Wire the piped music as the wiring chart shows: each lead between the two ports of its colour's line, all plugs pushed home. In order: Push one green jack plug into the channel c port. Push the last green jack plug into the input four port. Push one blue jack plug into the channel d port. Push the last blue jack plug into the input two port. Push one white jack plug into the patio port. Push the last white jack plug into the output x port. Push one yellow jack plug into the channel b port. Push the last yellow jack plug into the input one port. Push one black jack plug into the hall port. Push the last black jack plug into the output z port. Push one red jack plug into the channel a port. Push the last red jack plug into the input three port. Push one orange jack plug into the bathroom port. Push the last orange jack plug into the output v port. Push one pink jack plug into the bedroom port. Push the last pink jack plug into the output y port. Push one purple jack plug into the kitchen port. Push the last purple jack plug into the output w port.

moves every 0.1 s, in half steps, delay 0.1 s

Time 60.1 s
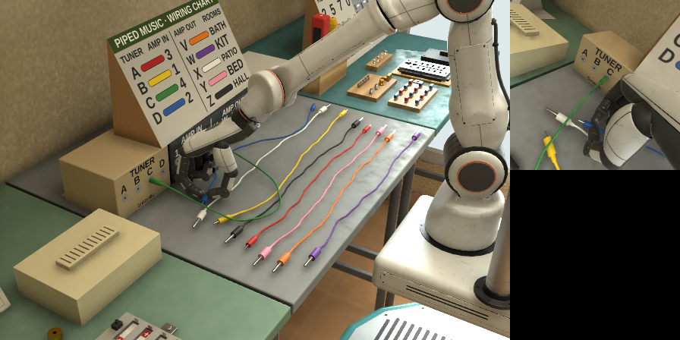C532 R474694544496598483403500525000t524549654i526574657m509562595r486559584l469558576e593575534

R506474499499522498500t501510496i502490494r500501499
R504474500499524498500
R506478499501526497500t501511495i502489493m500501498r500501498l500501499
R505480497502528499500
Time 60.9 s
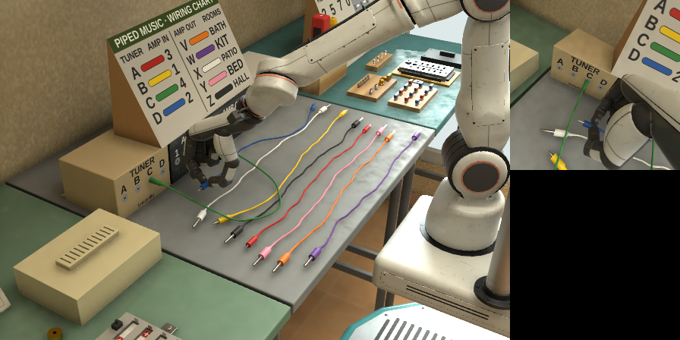C532 R476685543490598484422502563000t524549655i526574657m509564591r486561581l469559573e602573531

R509478492500554496500
R509484492499558498500
R510494489499558498500
R510500489498560497500
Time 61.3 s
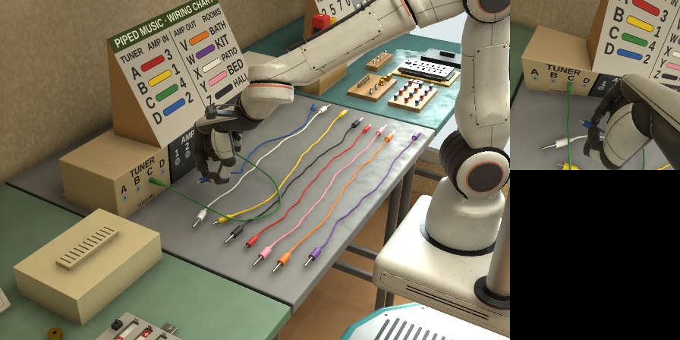C532 R477681541485598489456504590000t524549655i527574657m509563590r486561580l469559573e600574529

R510504489495560496500
R510504489495560496500
R510502489496560498500
R510500489496558498500
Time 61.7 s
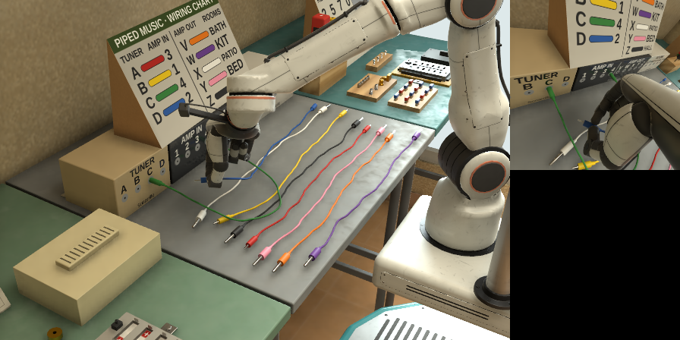C532 R479681540481598494499506600000t524549655i527574657m509563590r486561580l469559573e590576526

R510500489496556498500
R508500490495552496500
R505500492496544498500
R503502493496538498500
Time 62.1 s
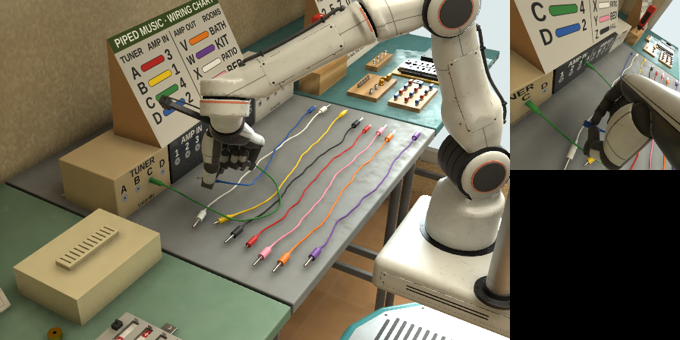C532 R480681538480598500537508593000t524549655i527574657m509563590r486561580l469559573e580579524

R499506498496530498500
R493512504497520499500
R492512505497510499500
hold
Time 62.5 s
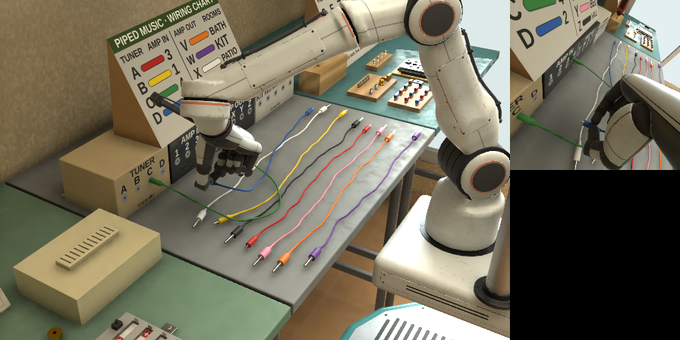C532 R479683538480598502551509585000t524549655i527574657m509563590r486561580l469559573e575581523

hold
hold
R503498501
R498500504
R478506518501502502500
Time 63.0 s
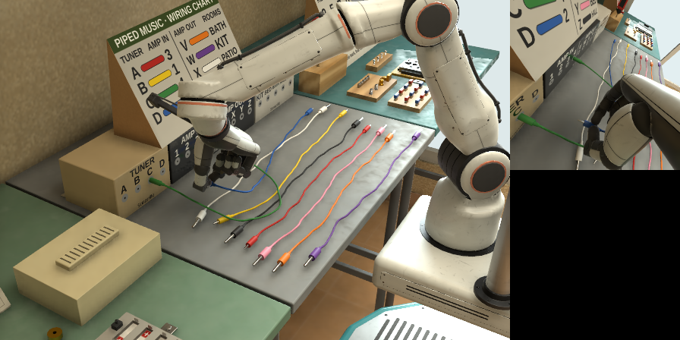C532 R478683538481598501552509585000t524549655i527574657m509563590r486561580l469559573e574582523

R456512532502504503500
R442516543503504505500
R439514545
R446508538502502503500
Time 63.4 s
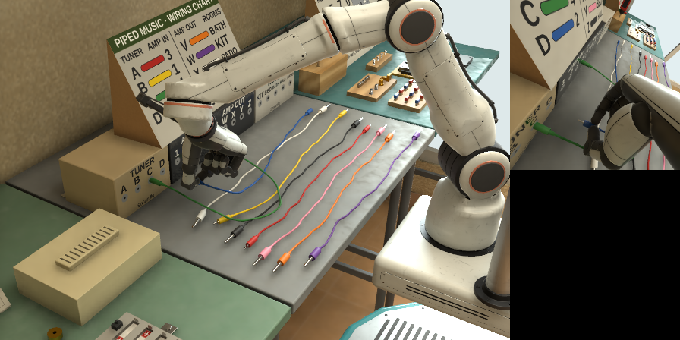C532 R468686546479598503554509584000t524549655i527574657m509563590r486561580l469559573e563588525

R458502531
R474498519
R484498512
R491498508
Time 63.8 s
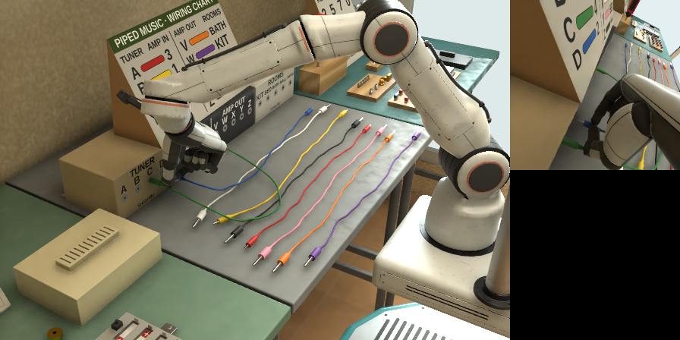C532 R460687551479598504554509584000t524549655i527574657m509563590r486561580l469559573e558592526

R493498507
hold
hold
hold
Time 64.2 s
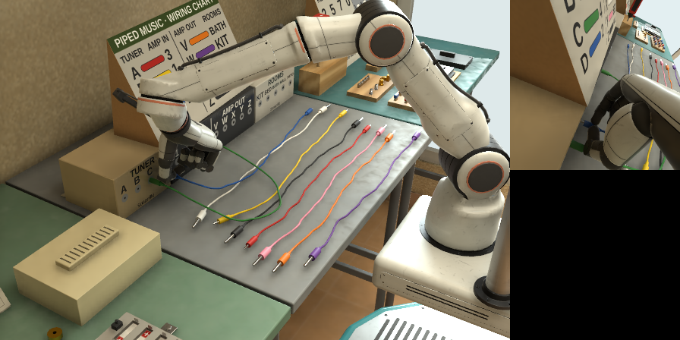C532 R458687552478597504554509584000t524549655i527574657m509563590r486561580l469559573e557592526

R500498500t502520490i504482487
R498496501t503524488i505478485l500500499
R498496504t503522489i505479486m500501499r499501499
R496498505t502518491i504482488r499501498
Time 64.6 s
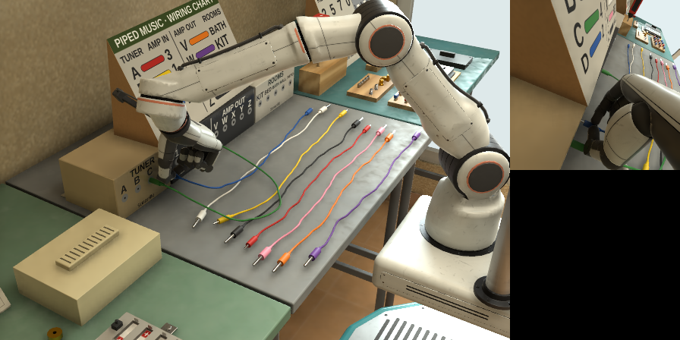C532 R458687552478597504554509584000t524550655i526574657m509564590r486561580l469559573e557592526

R493498507t503520490i505480487
R491498508t503522488i505478485
R491498508t504523488i505477484
R491498508
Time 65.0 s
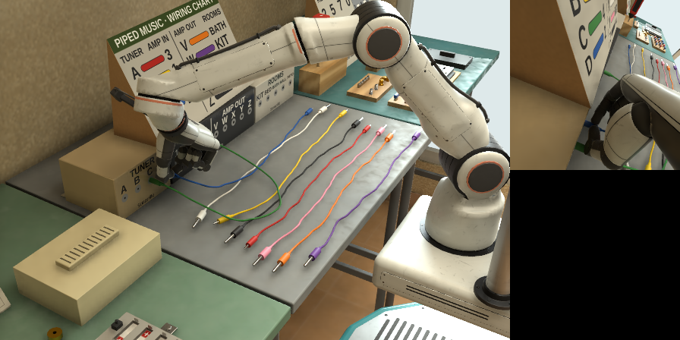C532 R456687553478597504554509583000t523550655i526574658m509564589r485561579l468559572e556594526

R489498509
R487498510
hold
R494498506
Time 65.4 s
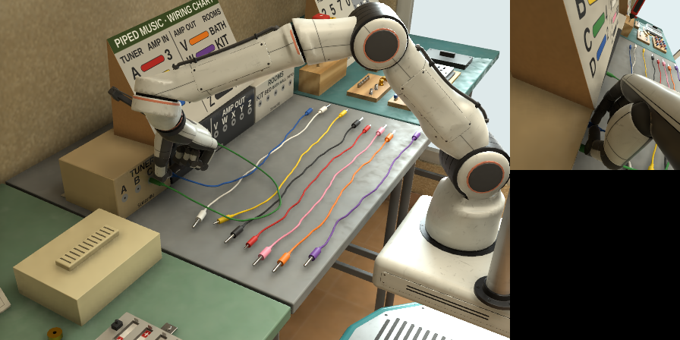C532 R455687554478597504554509583000t523550655i527574658m509564589r485561579l468559572e555594526

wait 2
R498498504t502512495i502488493
R501498502t500501500i500499500
Rt500499500i500501500
Rt500498500i500502500
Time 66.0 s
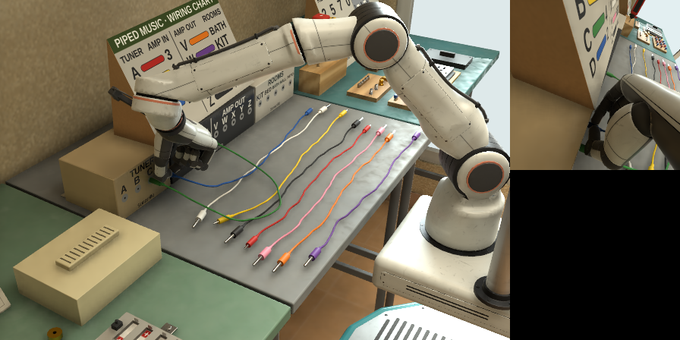C532 R455687554477597504554509584000t523549655i526575658m509564589r485561579l468559572e555594526

R503500501t500498500i500502500
R504496500t501497500i500503500
R514478496500502500500t501492499i499512499m500497504r500498505l501498504
R528462499500506500500t501493500m500497510
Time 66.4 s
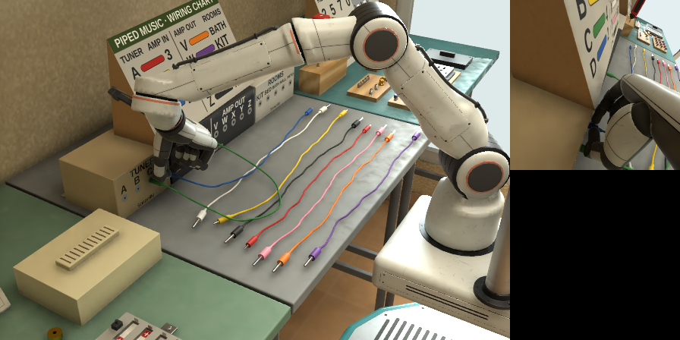C532 R455687554478597504554509584002t523547655i526577658m509564589r485561579l468559572e555594526

R549462526500516500500t501498500i499507499m500497511r500497509l501498508
R566478558499530498500t500503500i499501500m499500509r500499506l501499505
R575490583499540498500t500505500m499501506r500500505l501500504
R577498593501544497500t500504500m500501503r500500503l501500502
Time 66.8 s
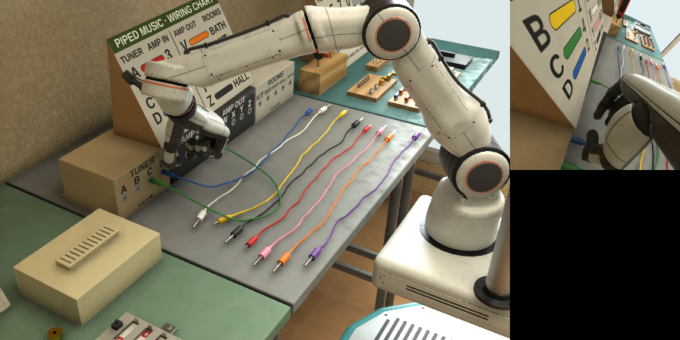C532 R464680559478597507564509577010t524542655i525588657m509561601r485558588l469556580e561589529

R579502597500546496500m500501502r500500503l500500502
R580502598500548496500l500500502
R577500598500546496500r500499502l501500502
R578500600501546497500m500500501
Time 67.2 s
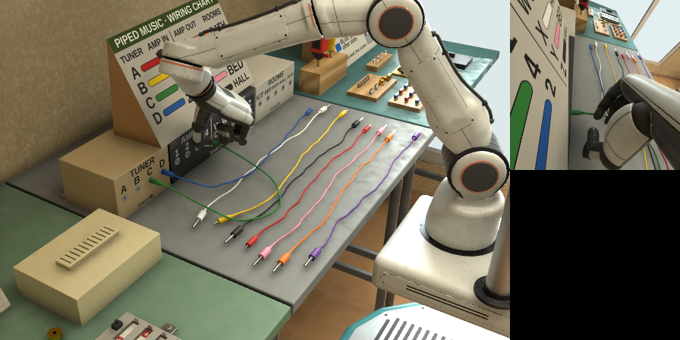C532 R483680582483598513587508548007t524546655i525588657m509562604r486558592l469556583e565587539

R578500600501546497500r500499501l501499501
R576500596500546496500r500500501
R578502600500546496500
R580504601500546496500
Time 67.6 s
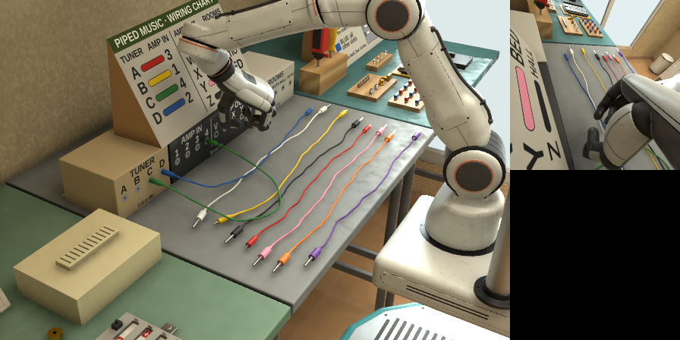C532 R497680601489598517598507520007t524546655i525588657m509561605r486557594l470555584e566587546

R578506600500546496500
R576510599501546497500
R575512597501546497500
R572514592499544498500
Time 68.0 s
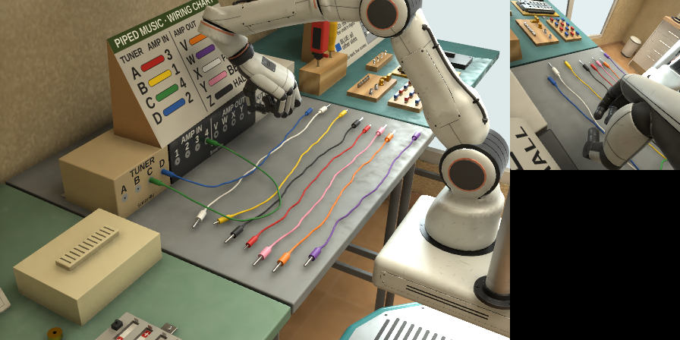C532 R516682625498598518598505481007t524546655i525588657m509561605r486557594l470555585e567592561

R568516587499540498500
R562516577501534497500
R553514566502530499500
R542514556502524499500
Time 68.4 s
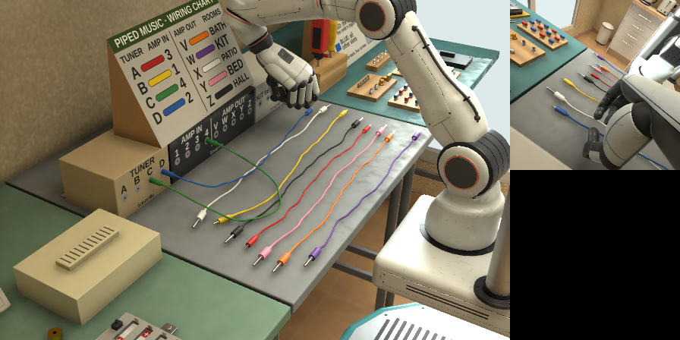C532 R530686643505599517589504454007t524546655i525588657m509561605r486557594l470555585e568599574

R532518539500518500500
R518522522500510500500
R508512509
R504502502
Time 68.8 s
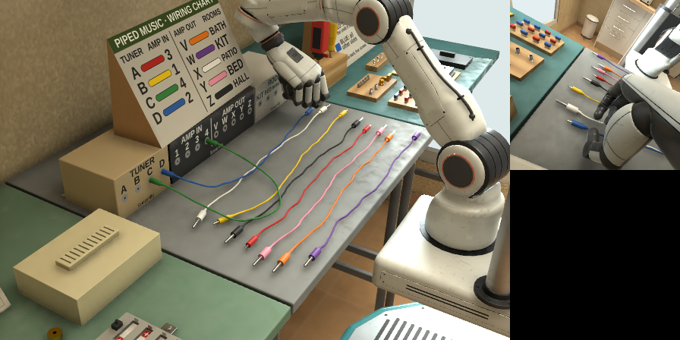C532 R535690650507599515583503444007t524546655i525588657m509561605r486557594l470555585e568603579

R502498499
hold
hold
hold
R501498497
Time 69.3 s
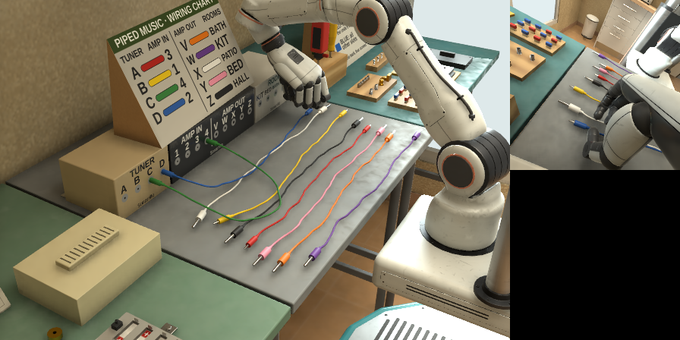C532 R535690650507599516583503444007t524546655i525588657m509561605r486557594l470555585e568603580

R500498496
hold
hold
hold
R509510506501494502500
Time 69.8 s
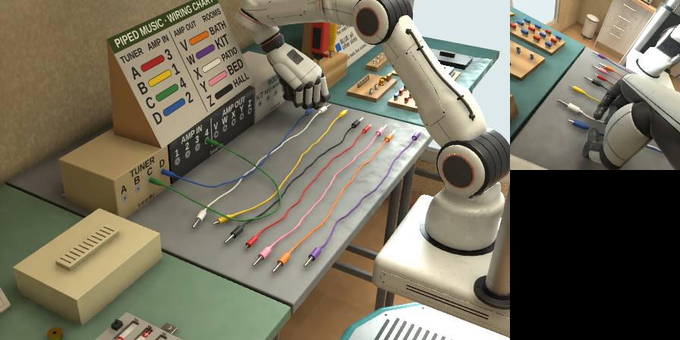C532 R535690650507599516583503444007t524546655i525588657m509561605r486557594l470555585e568603579

R515524512501488502500
R517532513501486502500
R514532510503488501500
R508526505501492502500
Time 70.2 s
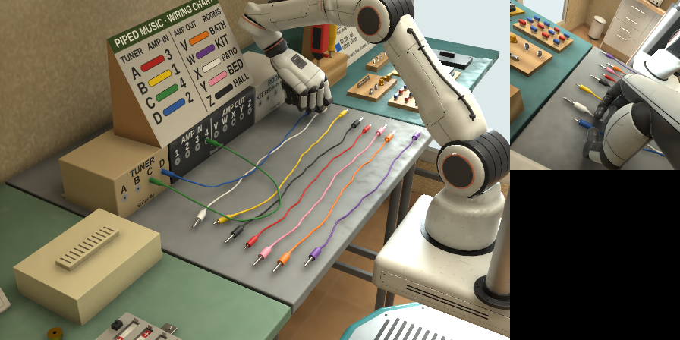C532 R537695652505598517587504450007t524546655i525588657m509561605r486557594l470555585e569602579

R503518501
R502510499
Rt500504500
Ri500501501
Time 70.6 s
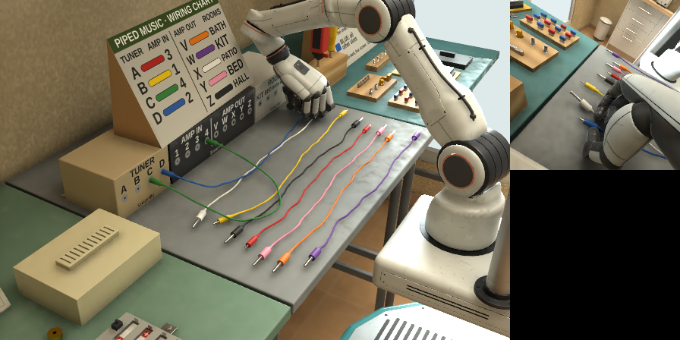C532 R538698653504598517588505453006t524546655i525587655m509561605r486557594l470555585e569602579

R500508500501500502500t500504500
Rt500503500
Rt500503500i499502502
Rt500503500
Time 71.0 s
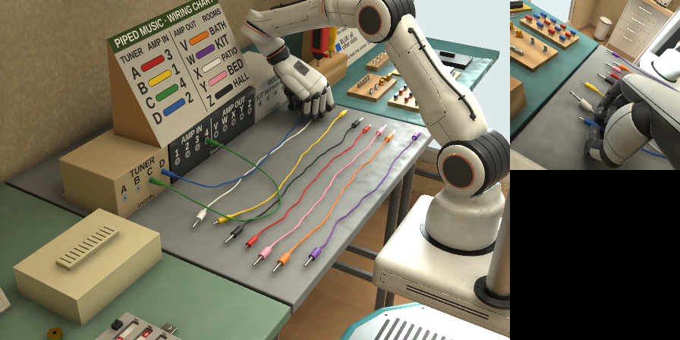C532 R538698653504598518588505453002t524551655i525587655m509562605r486557594l470555585e569602579

Rt500499499i500500501r500500499
Rt500501498i500497500m500500497r500500497l500501498
Rt501502498i501496500m500499495r500500496l501500496
Rt501503499m500500495r500500496l501501496
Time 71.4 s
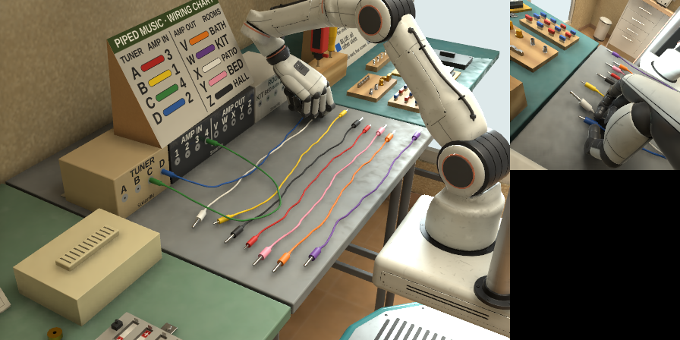C532 R538699653504598518588505453000t524553653i525586654m509562603r486557592l470556583e569602579

Rt500501502i499504503m500500503r500500503l500500502
Rt499501502
Rt499502501
Rt500503500i499504502
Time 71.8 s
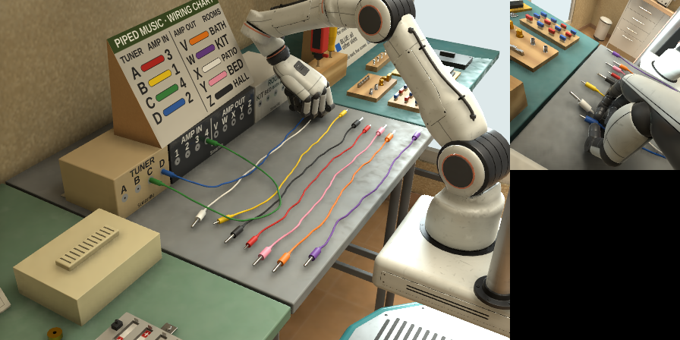C532 R538699653504598518588505453000t525555654i526585654m509561604r486557593l469556584e569602579

R502506499t500504500
hold
Rt500499499i499501502
Rt501502498i500498501m500500498r500500497l501500498
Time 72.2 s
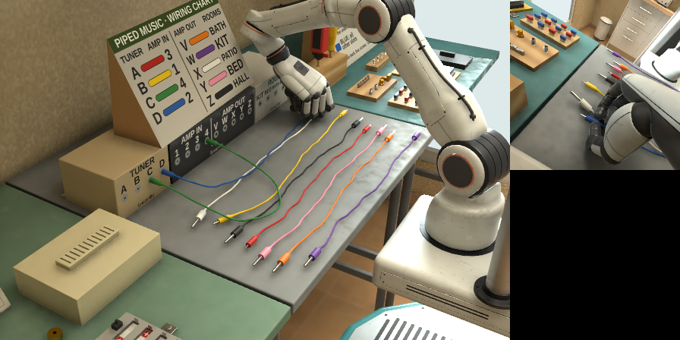C532 R538699653504598518588505453000t524558655i526586654m509561605r486557594l469556584e569602579

Rt501503498m500500495r500500496l501501496
Rt501504498i500498501r500500496
Ri500497500m500500495r500500496l501501496
Rt500504498m500500496r500500496l500501497
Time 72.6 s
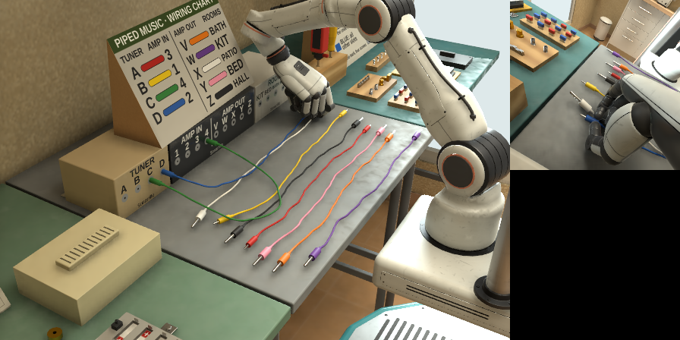C532 R538699653504598518588505453000t525558654i526585654m509561600r486557590l470557581e569602579

Rt500505498m500500496r500501496l500501497
R502498499500500500500i501496500m500500496r500501496l500501497
Rm500500496r500501496l500501497
Rt501505498m500500496r500501496l500501497
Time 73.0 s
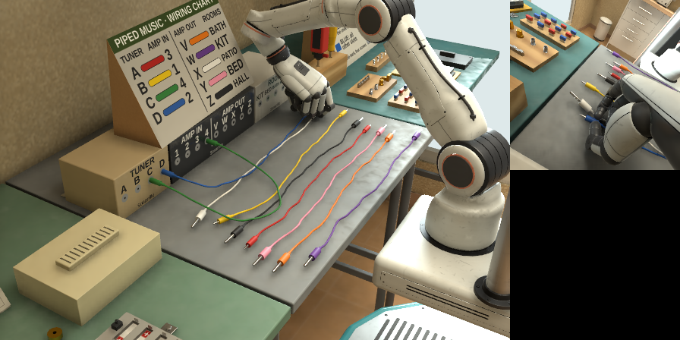C532 R538698653504598518588505453000t525559653i526585655m509561595r486558585l469558577e569602579

Ri500495499m500501497r500501497l500501497
R502498499t501506497m500501497r500502498
hold
Ri501495498m500502499r499502499
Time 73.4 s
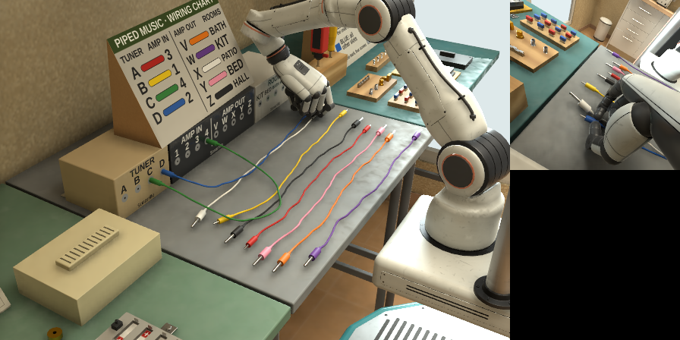C532 R539698653504598518588505453000t525559654i525585655m509562590r486559581l469559573e569602579

hold
R502498499
hold
hold
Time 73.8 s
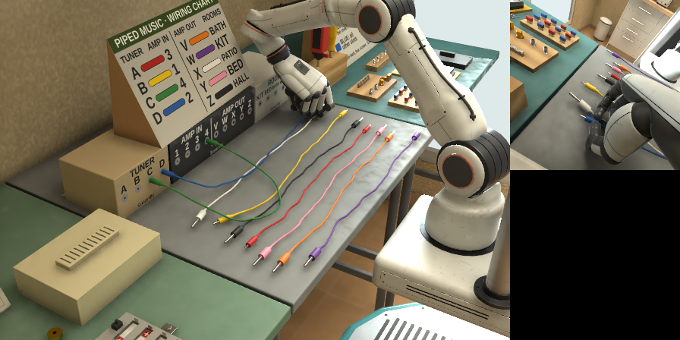C532 R539698653504598518588505453000t525559654i526584655m509564589r486561580l469560572e569601579

hold
Rt501506497
Rt500503498i500497498m500499503r500499502l501499502
Rt500495500i500499500m500499508r500499505l502497507
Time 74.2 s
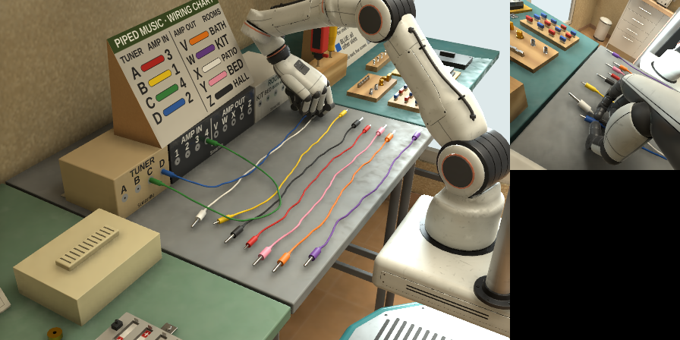C532 R539698653504598518588505453000t525559654i526584655m509564590r486561580l469559573e569601579

Rt500488501i500502501m499498514r500499508l501498507
Rt500488502m500497508r500499505l500499504
Rt500493501i499503502m500498506r500499503l500499502
Rt500498500i499503501m500500503r500500503l500500502
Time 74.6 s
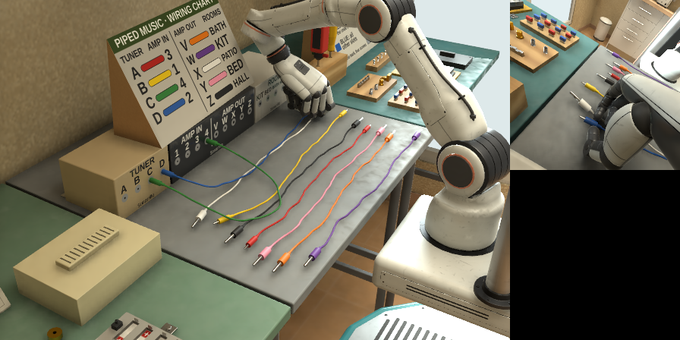C532 R539698653504598518588505453005t524547655i526586656m509561602r486559588l469557580e569601579

Rr500500503l500500502
Rm500501502r500500503l500500502
R500502500m500501501l501500502
Rr500499502l501500502
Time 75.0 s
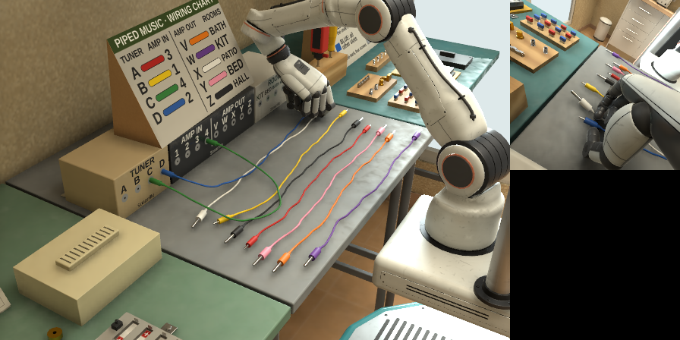C532 R539698653504598518588505453007t524546655i525588656m509561605r486559591l469556582e569601579

R505496497499498498500l501499502
R508490495498496497500i500500502r500499502
R510498496498496497500
R506514499i500499500
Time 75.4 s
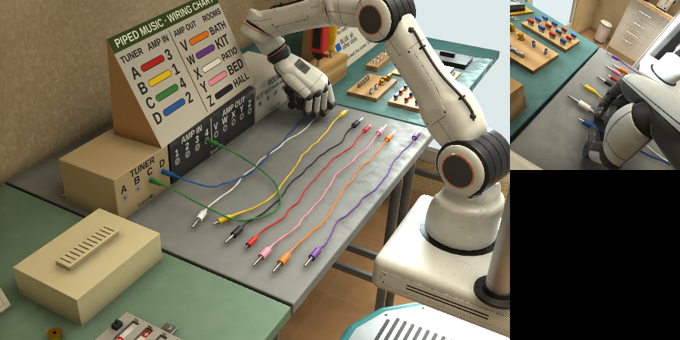C532 R540697652505598516589503455007t524546655i525588658m509562605r486557594l470555585e569601579

R503516498i500499499
Rt500502500
R500508500t500505500
hold
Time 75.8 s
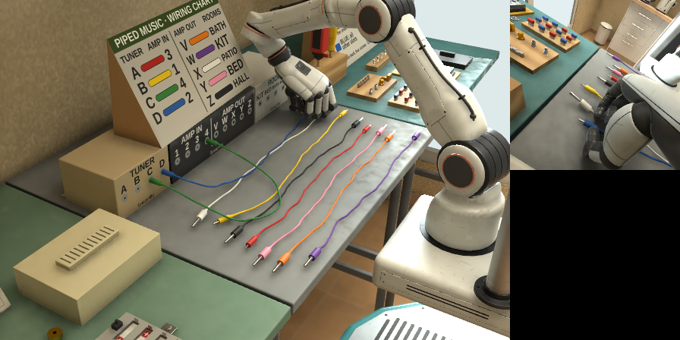C532 R540698652506598516589502455005t524548655i525587656m509562605r486557594l470555585e569602579

Rt500504500i500501501
Rt500503500
hold
Rt500503500i499502501
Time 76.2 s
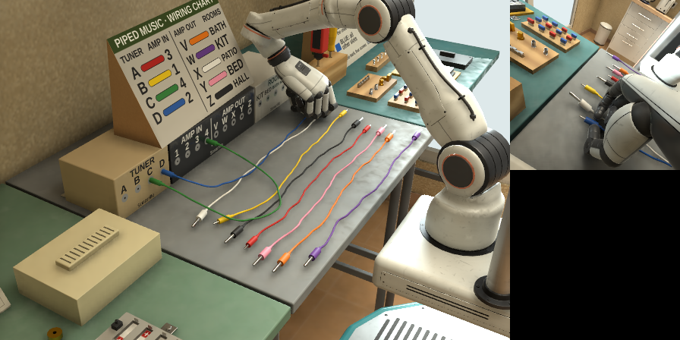C532 R540699652506598516589502455000t525553655i526587655m509562605r486557594l470555585e569602579

Rt500503500
Rt500503500
Rt500503500
Rt500503500
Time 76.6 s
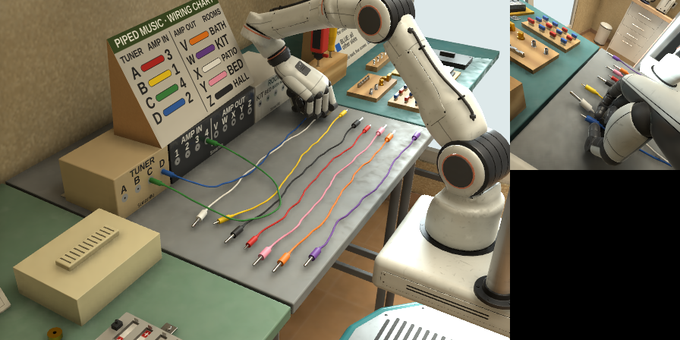C532 R540699652506598516589502455000t525556655i525588655m509562605r486557594l470555585e569602579

Rt500503500i500502502
Rt500503500
Rt499503500i499502502
Rt500500499i499500501r500500499
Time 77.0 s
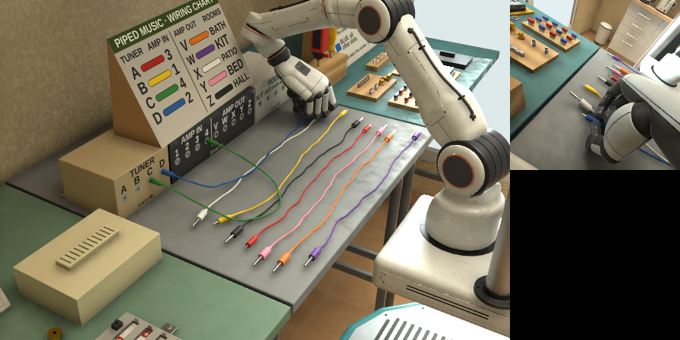C532 R540699652506598516589502455000t525559655i526588655m509562605r486557594l470555585e569602579

Rt501503497i500497500m500500497r500500497l500501497
Rt501506496i501494499m500499495r500500496l501500496
Rt500504498i500496500r500500496l501501496
Rt500501500i500498501m500500495r500500496l501501496
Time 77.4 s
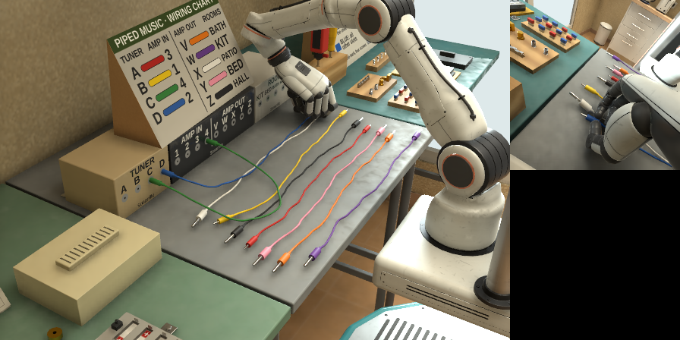C532 R540699652506598516589502455000t525560653i525587654m509561601r486557590l470556581e569602579

Rt500502499i500498500m500500495r500500496
Ri500497500m500500496r500501496l500501497
Rt500503498m500501496r500501497l500501497
Rt501504498i501496499r500501497l500501497
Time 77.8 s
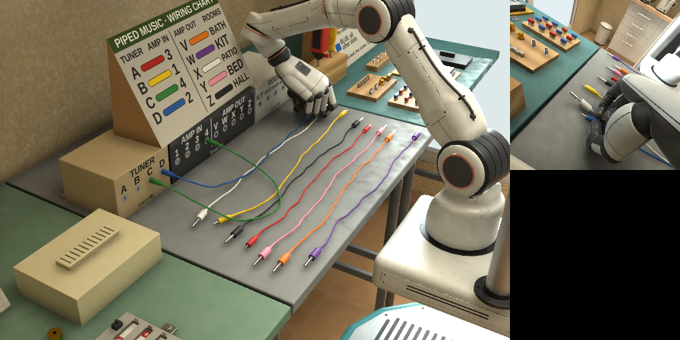C532 R540699652506598516589502455000t525560653i525587655m509562595r486558585l470558577e569602579

R497504499m500501497r499501497
R498490497500498500500t501505497i501495499r499502498
R494472490m500501500
R484458467501488502500t501506497i501494498r500501500
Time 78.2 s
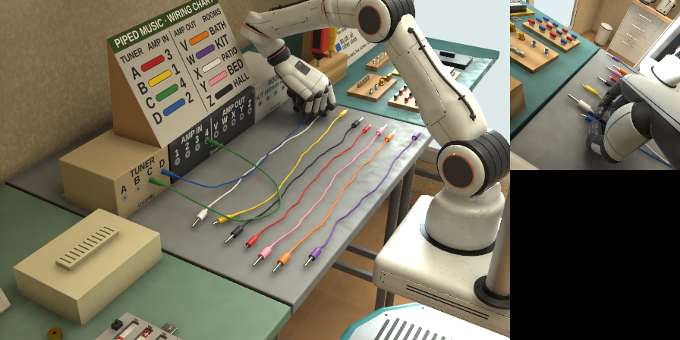C532 R540696651506599516590501456000t525560653i526586655m509563592r485560582l469558575e569601578

R473452441501476502500t501507497i501493498
R463452417502466499500t501508496i501493497m500500499
R456456403501458497500t501509496i501492497r500500499
R451462394499454498500
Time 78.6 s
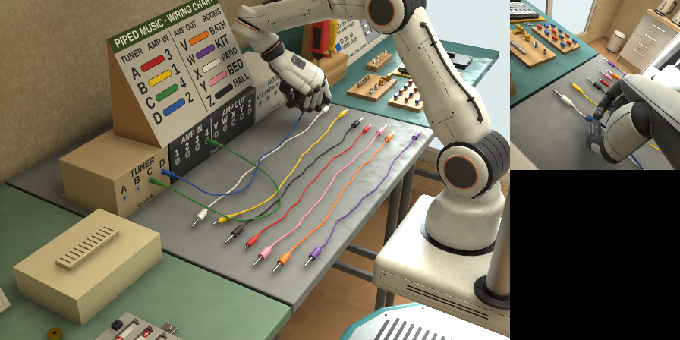C532 R532687635502598518598502479000t525560654i526586655m509563592r486560582l469558575e572590564

R450468392499454498500t501510495i501491496m500500498r500501498l500501499
R450476392499454498500t502511494i502489495
R450484390499452498500
R450492390497452499500
